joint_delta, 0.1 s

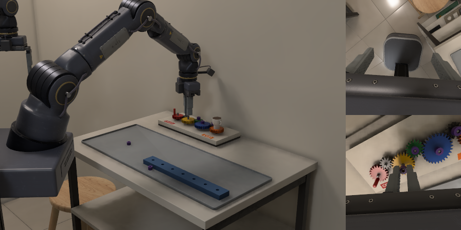R joints 40 46 -5 62 -12 59 31, 456 -598 74, 0 0 -100, -94 -35 0, 12. L joints -34 33 -6 91 -16 67 37, 445 27 242, 0 0 -100, 0 -100 0, 110. Torso joints 539. Base. Camera -1173 -498 615, 95 -2 -32, -3 -100 -1

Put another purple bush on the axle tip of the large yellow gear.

R510506517503485493508488 B500500500
